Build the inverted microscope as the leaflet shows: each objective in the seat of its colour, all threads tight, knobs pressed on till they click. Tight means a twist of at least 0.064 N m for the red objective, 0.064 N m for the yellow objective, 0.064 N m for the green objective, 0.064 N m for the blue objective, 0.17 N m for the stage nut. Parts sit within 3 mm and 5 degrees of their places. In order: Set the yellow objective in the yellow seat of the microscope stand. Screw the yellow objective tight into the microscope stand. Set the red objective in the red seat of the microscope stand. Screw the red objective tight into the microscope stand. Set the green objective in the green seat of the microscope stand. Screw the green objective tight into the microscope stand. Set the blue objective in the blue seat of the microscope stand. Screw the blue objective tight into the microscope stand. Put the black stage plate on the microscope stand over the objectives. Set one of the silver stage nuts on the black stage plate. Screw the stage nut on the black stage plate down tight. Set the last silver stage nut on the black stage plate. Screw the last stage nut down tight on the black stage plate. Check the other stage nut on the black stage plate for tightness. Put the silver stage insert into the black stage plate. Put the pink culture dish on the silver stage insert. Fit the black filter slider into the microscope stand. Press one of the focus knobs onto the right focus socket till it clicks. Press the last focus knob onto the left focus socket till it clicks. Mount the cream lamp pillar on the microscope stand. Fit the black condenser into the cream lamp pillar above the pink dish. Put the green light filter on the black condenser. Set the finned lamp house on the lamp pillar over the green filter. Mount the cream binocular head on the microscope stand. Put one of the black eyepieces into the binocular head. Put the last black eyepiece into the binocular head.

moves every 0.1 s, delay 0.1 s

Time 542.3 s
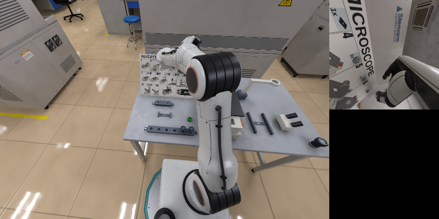C554 R558606440584550521509450586028t522532677i522602678m509562605r486557594l469555585e530546304

hold
hold
R500500500
hold
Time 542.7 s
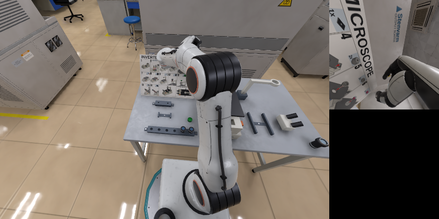C553 R559606439584550521509450586028t522532677i522602678m509562605r486557594l469555585e530546304

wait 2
Rt499494501i501508502m500500507
Rt499479502i502519503m498505531
Rt499463501i506532502m497537561
Rt500462498i507535498m498571562
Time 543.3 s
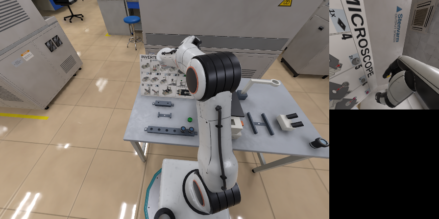C553 R559606439584550521509450586051t521518679i523617681m507563628r486557594l469555585e530546303

Rt501475495i508523496m502578535
Rt501489497i506512497m502543508
Rm502520499
hold
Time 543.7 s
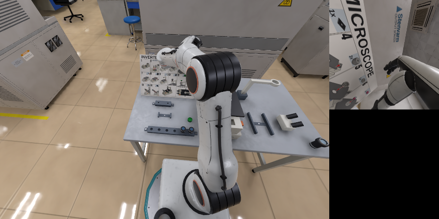C553 R559606439584550521509450586136t522485675i533648677m508642678r486557594l469555585e530546303

hold
R508494498499502500500t500504501i500494501m500495500
R517489496498505501500t500509501i500489501m500489500
R533487493495509503500t500514501i500487500m500488500
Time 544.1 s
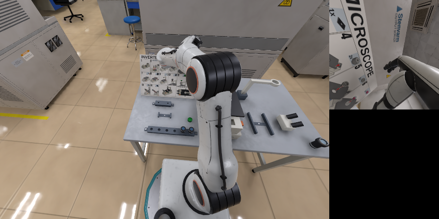C553 R561605438585550518510450586136t522487676i533644678m509645678r486557594l469555585e531546303

R547490489492513505500t499513500i500489500m500488500
R557493484489515507500t499512500i500489500m500488500
R561497480487516509500t500512500i500488500m500488500
R562501476486516512500t500513500i500489500m500488500
